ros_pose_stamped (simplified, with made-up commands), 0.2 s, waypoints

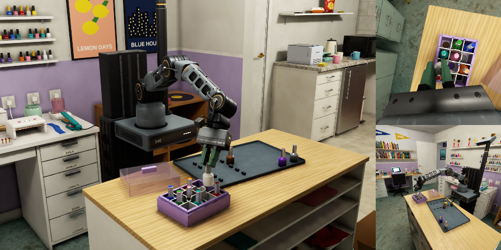R 695 -231 169, 21 -53 -82, -93 -38 0, 15. Base. Camera 1461 -971 622, -72 62 -30, 65 76 0
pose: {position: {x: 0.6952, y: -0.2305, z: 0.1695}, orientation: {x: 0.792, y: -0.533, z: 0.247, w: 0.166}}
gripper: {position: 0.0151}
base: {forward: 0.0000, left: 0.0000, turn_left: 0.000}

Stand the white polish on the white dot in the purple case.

pose: {position: {x: 0.6969, y: -0.2330, z: 0.1573}, orientation: {x: 0.792, y: -0.532, z: 0.249, w: 0.166}}
gripper: {position: 0.0000}
base: {forward: 0.0001, left: 0.0000, turn_left: 0.000}
